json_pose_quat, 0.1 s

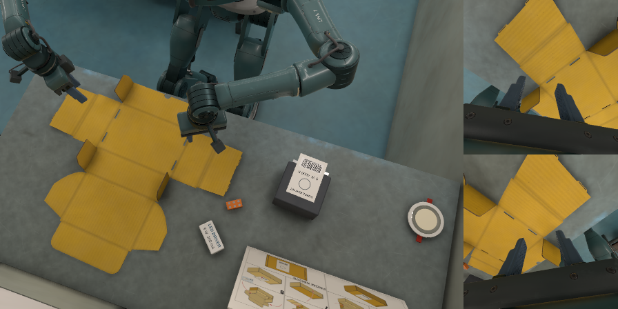R 495 -191 114, -5 27 -96, -59 -78 -19, 50. L 481 171 115, 2 -9 -100, 60 -80 8, 50. Base. Camera 802 394 1080, -30 -13 -95, -39 92 0
{"right": {"position": [0.495, -0.191, 0.114], "rotation": [0.122, -0.942, 0.306, 0.069], "gripper": 0.050}, "left": {"position": [0.481, 0.171, 0.115], "rotation": [0.044, 0.948, 0.316, -0.007], "gripper": 0.050}, "base": [0.000, 0.000, 0.000]}

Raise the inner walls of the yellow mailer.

{"right": {"position": [0.504, -0.207, 0.109], "rotation": [0.114, -0.965, 0.229, 0.054]}, "left": {"position": [0.495, 0.192, 0.110], "rotation": [0.052, 0.970, 0.236, -0.001]}}
